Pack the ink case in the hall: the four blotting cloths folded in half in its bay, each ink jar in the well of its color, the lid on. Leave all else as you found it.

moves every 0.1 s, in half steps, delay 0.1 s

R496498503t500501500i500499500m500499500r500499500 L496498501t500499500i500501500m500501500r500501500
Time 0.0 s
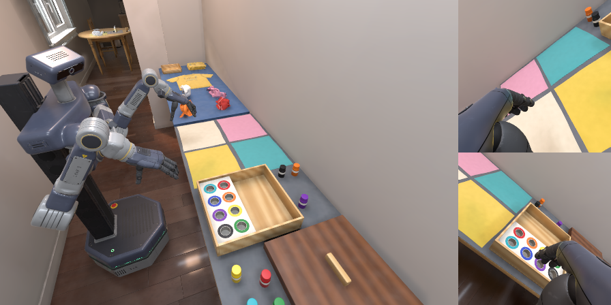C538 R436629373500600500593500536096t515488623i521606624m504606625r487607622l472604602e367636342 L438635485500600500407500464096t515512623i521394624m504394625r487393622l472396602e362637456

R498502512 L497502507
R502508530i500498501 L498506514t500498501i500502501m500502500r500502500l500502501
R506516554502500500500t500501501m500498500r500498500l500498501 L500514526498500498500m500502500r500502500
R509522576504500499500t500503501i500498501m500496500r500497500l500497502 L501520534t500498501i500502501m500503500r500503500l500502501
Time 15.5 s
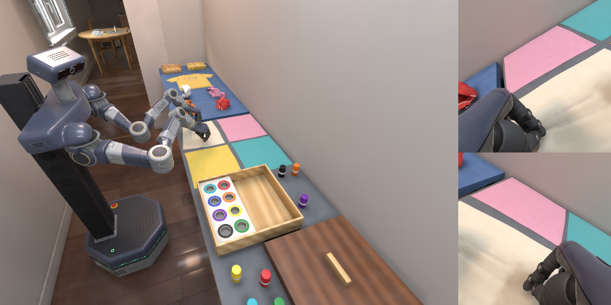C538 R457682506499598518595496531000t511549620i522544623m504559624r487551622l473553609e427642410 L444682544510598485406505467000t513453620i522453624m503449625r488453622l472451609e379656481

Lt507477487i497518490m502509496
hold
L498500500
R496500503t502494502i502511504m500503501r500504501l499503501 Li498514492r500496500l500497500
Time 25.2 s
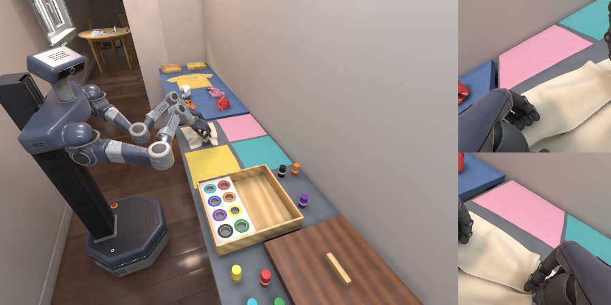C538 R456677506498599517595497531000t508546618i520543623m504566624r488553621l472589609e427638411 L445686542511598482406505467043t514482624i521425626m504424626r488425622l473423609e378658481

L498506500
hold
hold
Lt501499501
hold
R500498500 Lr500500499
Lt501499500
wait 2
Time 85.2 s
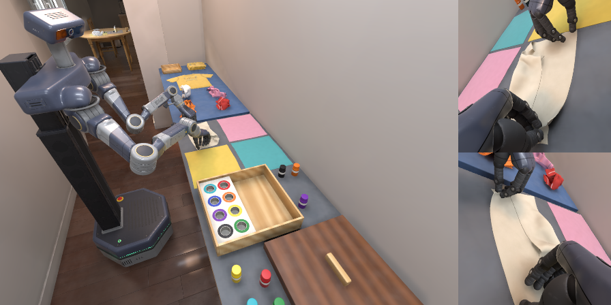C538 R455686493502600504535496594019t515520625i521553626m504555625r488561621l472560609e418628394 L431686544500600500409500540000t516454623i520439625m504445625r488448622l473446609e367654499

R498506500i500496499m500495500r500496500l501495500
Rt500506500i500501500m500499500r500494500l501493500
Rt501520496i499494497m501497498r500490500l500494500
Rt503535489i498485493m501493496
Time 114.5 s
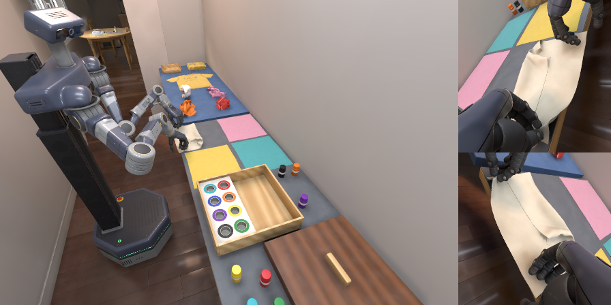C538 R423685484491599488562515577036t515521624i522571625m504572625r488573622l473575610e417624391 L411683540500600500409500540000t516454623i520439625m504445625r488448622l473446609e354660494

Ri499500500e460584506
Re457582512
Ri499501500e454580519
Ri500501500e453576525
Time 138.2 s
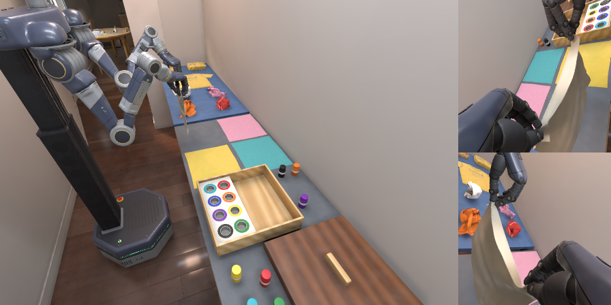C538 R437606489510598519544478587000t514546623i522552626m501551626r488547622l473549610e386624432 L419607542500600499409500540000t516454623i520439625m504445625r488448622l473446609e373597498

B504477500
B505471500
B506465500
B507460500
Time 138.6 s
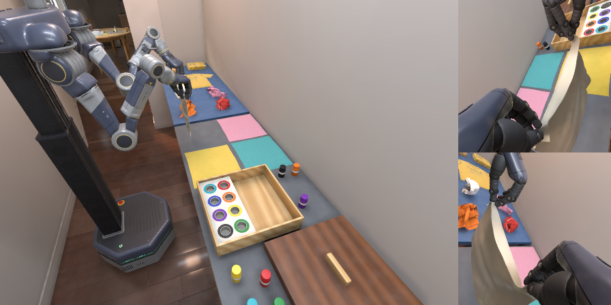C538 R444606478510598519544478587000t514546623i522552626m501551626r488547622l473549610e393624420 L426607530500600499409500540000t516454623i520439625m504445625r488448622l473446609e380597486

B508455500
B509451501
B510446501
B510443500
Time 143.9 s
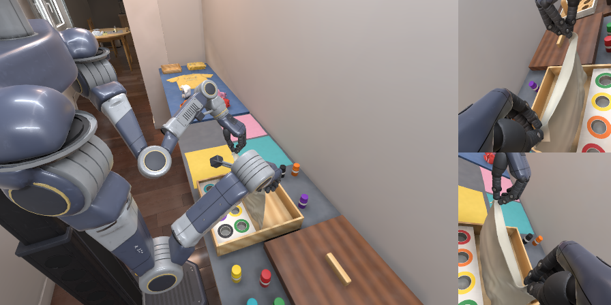C538 R519626356504599510542489590000t513546623i522552626m501551626r488547622l473549610e457627301 L501629409500600500408500540000t516454623i520439625m504445625r488448622l473446609e440607364

hold
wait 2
R498496500 L496496501
hold
hold
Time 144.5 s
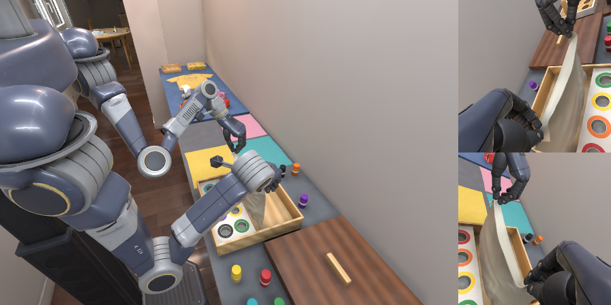C538 R520626356505599510542489590000t513546623i522552626m501551626r488547622l473549610e457627301 L501628409500600500408500540000t516454623i520439625m504445625r488448622l473446609e440607364

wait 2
R500504502498500500500 L500506502
R503512504 L503512504
R507520505498500500500 L507520505
R513524504496500503500 L513524504
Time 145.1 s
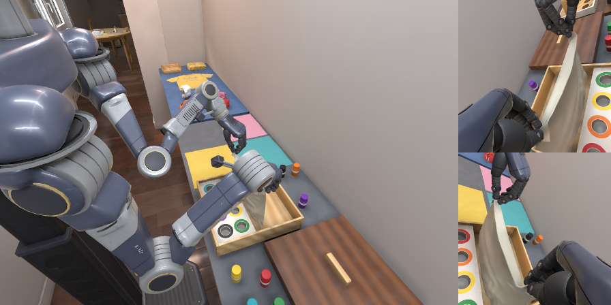C538 R520627357504600509542490590000t513546623i522552626m501551626r488547622l473549610e457627301 L501630409500600500408500540000t516454623i520439625m504445625r488448622l473446609e440607365

R517522506 L517522506502500500500
R520520509496500501500 L519520507502500502500
R520520509496500501500 L522520509503500504500
R522518509496500501500 L522518509
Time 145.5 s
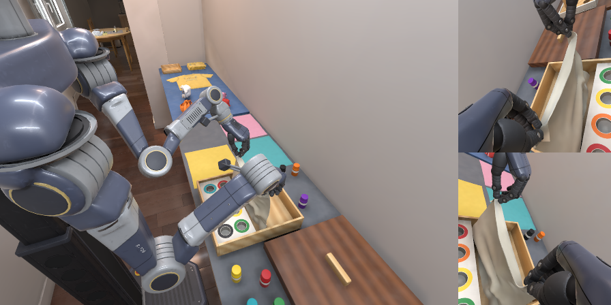C538 R525633358503600506542493590000t513546623i522552626m501551626r488547622l473549610e459626301 L506636410498600501408498540000t516454623i520439625m504445625r488448622l473446609e441608367

R521518507496500501500 L519518507502500502500
R519520507496500501500 L519520507503500504500
R519520507496500501500 L519520507e517490508
R519518507 L522518509500500502500
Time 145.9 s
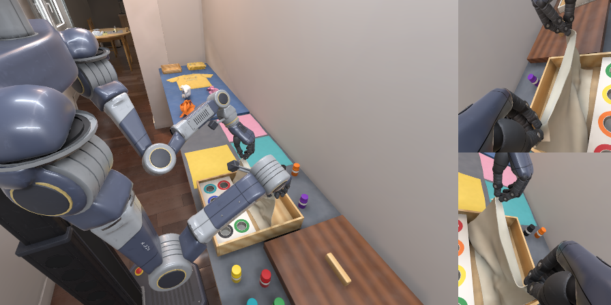C538 R530637360501600503542496591000t513546623i522552626m501551626r488547622l473549610e463625302 L511640412495600502408495540000t516454623i520439625m504445625r488448622l473446609e444607369

R519520507496500501500 L519520507503500504500
R520520509 L519520507
R520518509496500501500 L519520507502500502500
R519518507496498503500 L519520507503500504500
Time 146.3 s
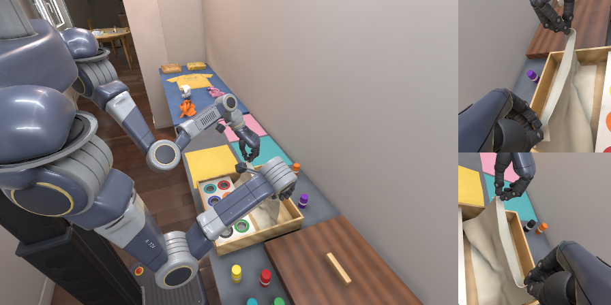C538 R534642362501600501542499591000t513546623i522552626m501551626r488547622l473549610e466624303 L516645414493600503409492540000t516454623i520439625m504445625r488448622l473446609e446606371

R519520507496498503500 L520520509
R519520507496500501500 L519520507500500502500
R519520507496500501500 L519520507502500502500
R519520507496500501500 L520520509503500504500
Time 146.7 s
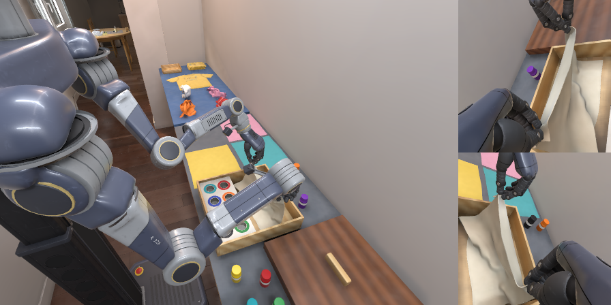C538 R539646363499600498541502591000t513546623i522552626m501551626r488547622l473549610e469623304 L520649415490599504409490540000t516454623i520439625m504445625r488448622l473446609e449605374

R520520509496500501500 L520520509
R519520507496500501500 L519518507502500502500
R519520507496498501500 L519520507503500504500
R519520507494498501500 L519520507503500504500
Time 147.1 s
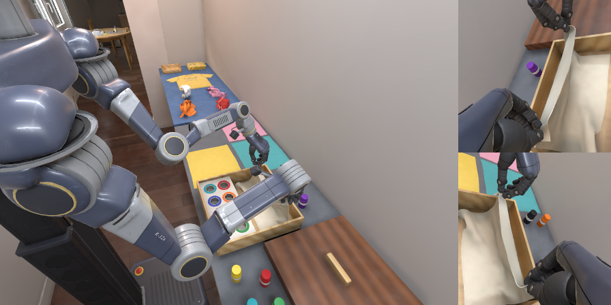C538 R543651365497600495541505591000t513546623i522552626m501551626r488547622l473549610e473620305 L525654417488599505409487540000t516454623i520439625m504445626r488448622l473446609e451604377

R519520507494500501500 L519520507
R519520507496500501500 L517518508502500502500
R515516506 L513516508
R509510505498500500500 L509510505500500502500
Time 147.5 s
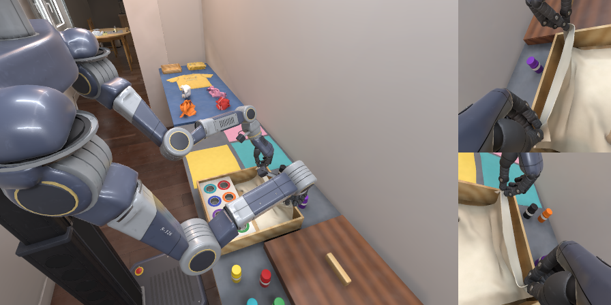C538 R548656366496600491540509591000t513546623i522552626m501551626r488547622l473549610e478618307 L529658418485599507410484540000t516454623i520439625m504445626r488448622l473446609e454602381

L502504502
R500500498
hold
L498498500
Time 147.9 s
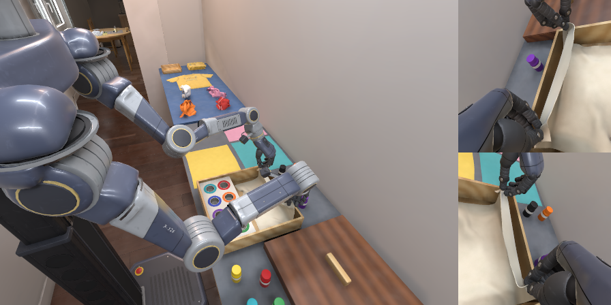C538 R550657367496599491540510591000t513546623i522552626m501551626r488547622l473549610e479617308 L531660419484598507410483540000t516454623i520439625m504445626r488448622l473446609e455601383

R498498500
hold
hold
hold
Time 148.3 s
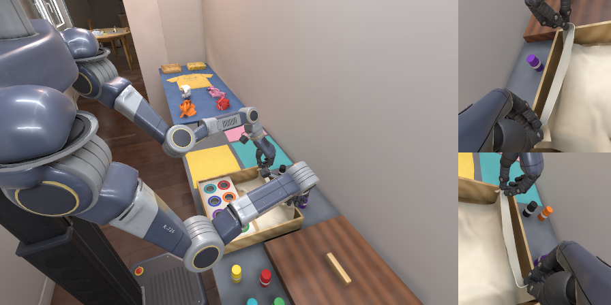C538 R550657367496599491540510591000t513546623i522552626m501551626r488547622l473549610e479617308 L531660419484598507410483540000t516454623i520439625m504445626r488448622l473446609e456601383

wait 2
R494504499496500501500 L496504499502500502500
R492512497492500503500 L494512499503500504500
R488518498490500503500 L490518497503500506500
R485522496490500503500 L486520498503500506500
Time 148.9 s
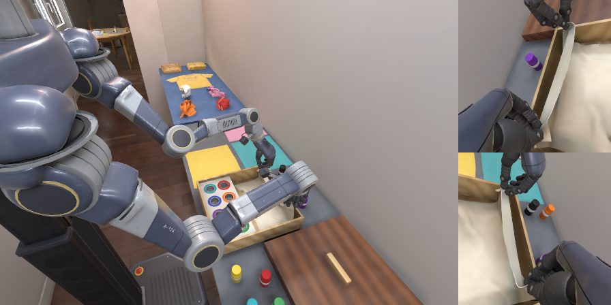C538 R549659367494599487540514590000t513546623i522552626m501551626r488547622l473549610e479617308 L530662419482598508410480539000t516454623i520439625m504445626r488448622l473446609e455602383

R479524495489498506500 L483520494503500506500e498502498
R477522493489498506500 L481520495503500506500e497502496
R477520493490500503500 L479518493503500506500
R475520494492500503500 L477516491501500506500
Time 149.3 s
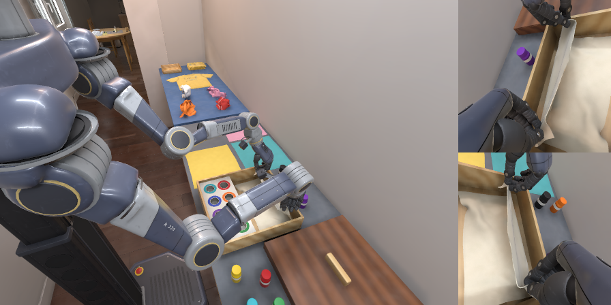C538 R545664366491598481539521590000t513546623i522552626m501551626r488547622l473549610e478617309 L528666418478597510411476539000t518452623i520438625m504449624r488448622l473446609e454603382

R475516494492500503500 L475514492501500504500m500502500
R475516492492500503500 L475514492503500504500m500501500
R475518492494500501500 L477514491503500504500r500501500
R475518492494500501500 L477516493503500504500
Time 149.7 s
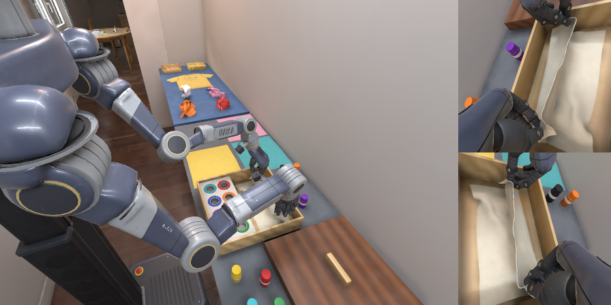C538 R540668364489596475539527588000t513546623i522552626m501551626r488547622l473549610e476619308 L523670416475596511412472539000t518451622i520438625m504455621r488448622l473446609e451605380

R475520492494500503500 L477518493501500504500
R477520493496500503500 L479518493501500504500
R477520493496500501500 L479518495503500504500
R477520493496500501500 L479518493503500504500
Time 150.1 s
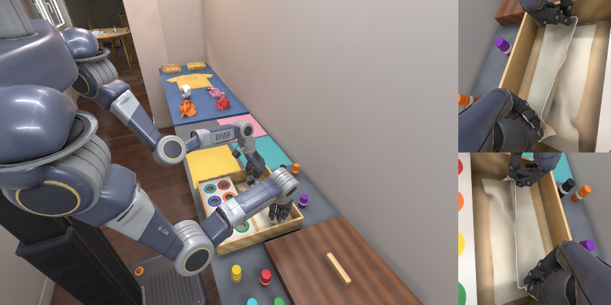C538 R535673362487595471538531587000t513546623i522552626m501551626r488547622l473549610e471621307 L518674414472595512413469538000t518451622i520438625m504455621r488449622l473446609e447609379

R477522491496500501500 L479520493501500504500
R478520491496500501500 L479520495501500504500
R483516494 L483516496
R487512496 L488510498
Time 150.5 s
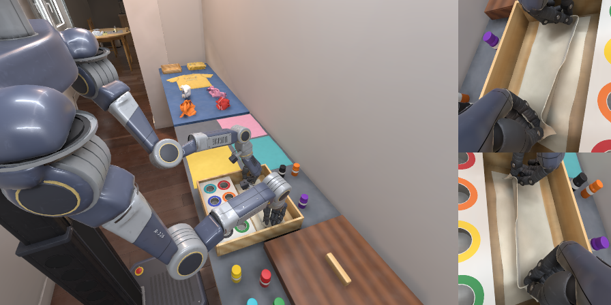C538 R530677361487594469538534586000t513546623i522552626m501551627r488547622l473549610e469623306 L514678413469594513414466538000t518451622i520438625m504455621r488449622l473446609e445610378

R492506497 L494504499
hold
hold
hold
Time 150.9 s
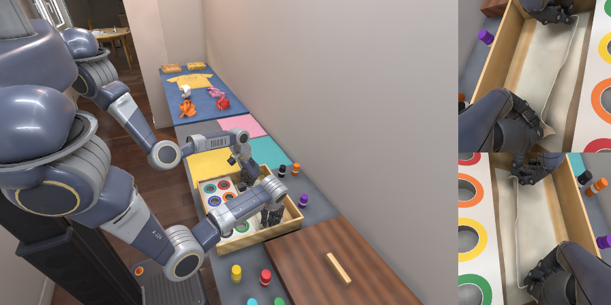C538 R529679360487594469538534586000t513546623i522552626m501551627r488547622l473549610e467623306 L513680413469594513414466538000t518451622i520438625m504455621r488449622l473446609e443611378

hold
R496504499 L494504501
R494508499 L492508501
R493510497 L492510499
R495510497 L494508499
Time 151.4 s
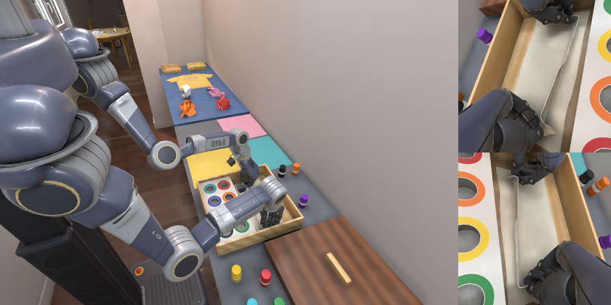C538 R528681360487594469538534586000t513546623i522553626m501551627r488547622l473549610e466624306 L512681413469594514414466538000t518451622i520438625m504455621r488449622l473446609e443612378

R496506499 L494504501
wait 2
L498500500
Rt506532481 Lt502470482
Rt505522488i497484493m503492495r499504500l499504500 Lt501481489i501515494m500496501r500496500l499497500
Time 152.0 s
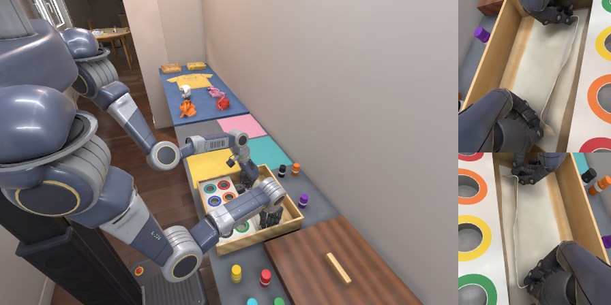C538 R528682360487594469538534586000t513546623i522552626m501551627r488547622l473549610e466624306 L512682412469594513414466538000t518451622i520438625m504455621r488449622l473446609e442612378

Rt503500498i499500498m502504498r499514501l498513501 Lt498504499i501505498m499488503r500489500l500494500
Rt502484501i500512500m502512499r500516500l499514500 Lt497520502i501497500m499484503r500490500l500491500
Rt502481502i502513499m501513499r501510500l500514500 Lt496522502i500495500m500487502r500489500l500493500
Rt502481502i501512499m501510500r501507499l501507499 Lt498519502i500494501m500489502r500493500l500492500
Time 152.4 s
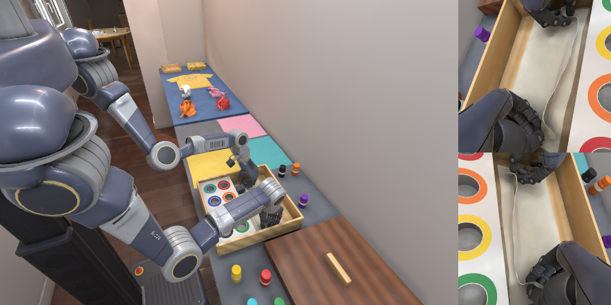C538 R528682360487594469538534586005t515539623i521559626m503559625r487561622l471562610e466624306 L512682413469594514414466538007t516462623i521438625m504442624r488439622l473439609e443612378

Rt500492501i500504500m501504500l501504499 Lt500507500l500493500
Rt500499500 Lm500496501l500495500
Rm500499500 Lt500499500l500498500
Li500501500
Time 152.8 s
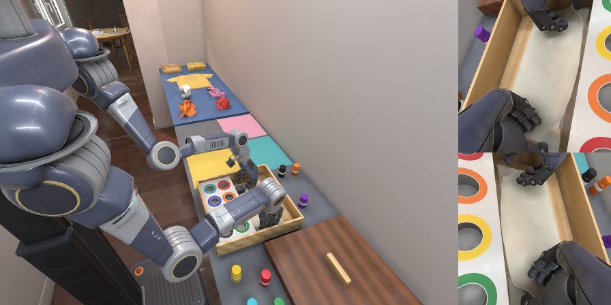C538 R528682360487594469538534586024t515527624i521566626m504566625r488566621l472567609e466624306 L512682413469594514414466538025t515473624i521433625m504434625r488433622l472431609e443612378

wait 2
R496492499l500501500 L494490499e505494493
R492482497t500499500i500501500m500501500r500501500 L492482499t500501500i500499500m500499500r500499500l500499500
R489472495 L492472499
R487466496m500502500r500502500l500502500 L490464499i500498500m500498500r500499500l500498500
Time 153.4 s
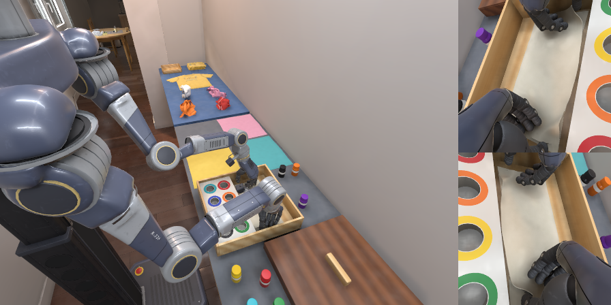C538 R527679359487594469538534586023t515528624i521566626m504566625r488566621l472568609e465624305 L511679413469594513414466538025t515473624i521433625m504433625r488433622l472431609e442611376

R492462497t500499500 L492460499t500501500r500499500l500499500
R496462499502500500500t500499500i500501500r500502500 L496460501500500498500r500499500l500499500
R500460500506500499500t500499500m500501500 L498460502497500494500
R498460500508500499500t500499500i500502500m500501500l500501500 L496460503497500492500t500501500i500499500m500499500r500499500l500499500
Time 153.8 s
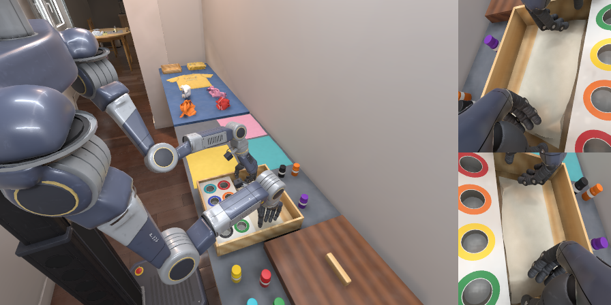C538 R526671359487595470538533586026t515526624i521567626m504567625r488568621l472570609e464625305 L510671413470595513413468538027t515474624i521432625m504432625r488431622l472429609e442611374

R498460498508500497500t500499500 L496460501497500492500
R498460498509500495500t500498500m500501500r500501500l500501500 L496460501495500491500l500499500
R500460498511500494500 L496460503494500489500e503494492
R500462498512500496500 L494462503494500489500e503494490
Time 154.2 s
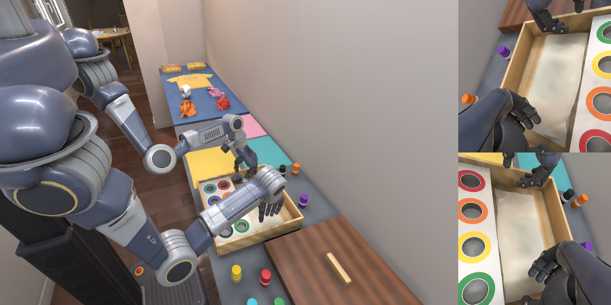C538 R526664359490597476539526588028t515525624i521569626m504568625r488569621l472571609e463625304 L510663413476596511412474539029t515475624i521431625m504431625r488431622l472429609e441611373

R500468500512500496500 L496470501494500489500
R500478500508500497500 L496478501497500492500
R498488500504500497500 L496488501499500496500
hold
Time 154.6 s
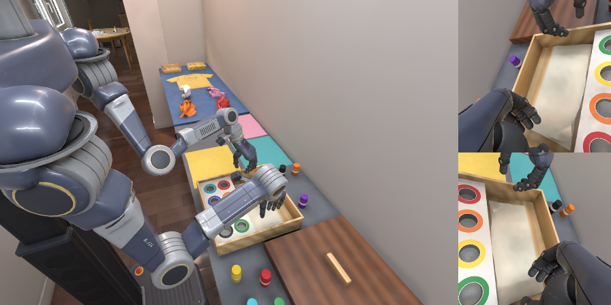C538 R527657359493598484540518590029t515524624i521569626m504569625r488570621l472571609e462626303 L510657413484598507410482540029t515475624i521431625m504431625r488431622l472428609e440611371

R498498500
hold
hold
B500506500
B500516500
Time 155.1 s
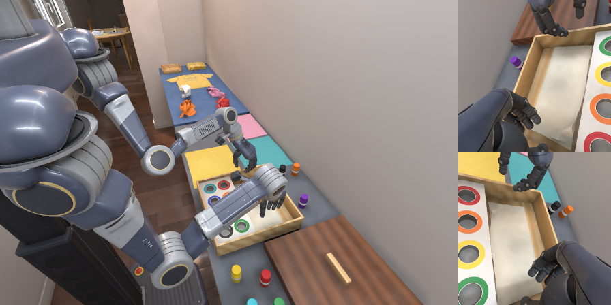C538 R527657359493599484540517590029t515524624i521569626m504569625r488570621l472571609e461626304 L510656413484598508410482539029t515475624i521431625m504431625r488431622l472428609e440611372

B500528500
B500538500
B500547500
B500554500
